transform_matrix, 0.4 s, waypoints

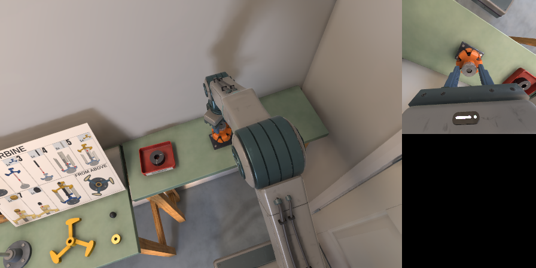R 627 1 114, 1 0 -100, -54 84 0, 44. Base. Camera 198 123 907, 47 -5 -88, -30 -95 -11
matrix: -0.841 -0.542 0.006 0.627 -0.542 0.841 0.001 0.001 -0.006 -0.003 -1.000 0.114; gripper: 0.044
base: 0.000 0.000 0.000

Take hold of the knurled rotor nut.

matrix: -0.391 -0.920 0.005 0.627 -0.920 0.391 0.003 0.002 -0.005 -0.003 -1.000 0.112
